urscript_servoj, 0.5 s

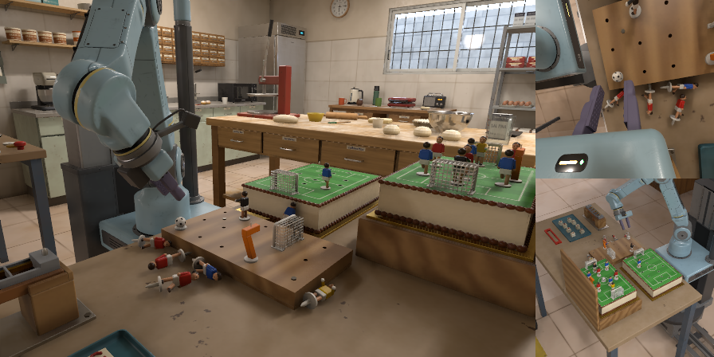R joints 42 18 1 112 -1 92 9, 386 -179 106, 0 58 -81, 100 -1 0, 30. Torso joints 435. Base. Camera 863 -503 286, -62 74 -27, 76 65 1
servoj([0.7393, 0.3174, 0.0126, 1.9492, -0.0139, 1.6017, 0.1604])
rq_move(147)
set_torso([0.435])
set_base([0.000, 0.000, 0.0000])

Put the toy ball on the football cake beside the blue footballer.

servoj([0.7459, 0.3416, 0.0012, 1.9702, -0.0006, 1.5508, 0.1478])
